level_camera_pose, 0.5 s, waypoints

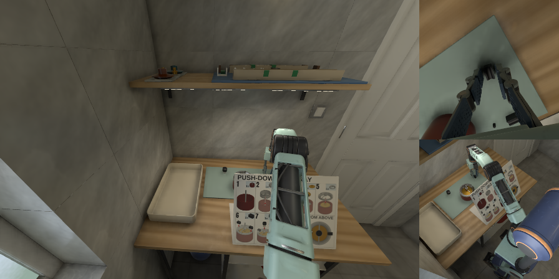R 371 649 648, 0 100 0, 93 0 -36, 27. Base. Camera 687, 0 52 86, 100 0 0
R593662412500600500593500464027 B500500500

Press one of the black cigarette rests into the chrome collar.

R592660412501600500595499467000
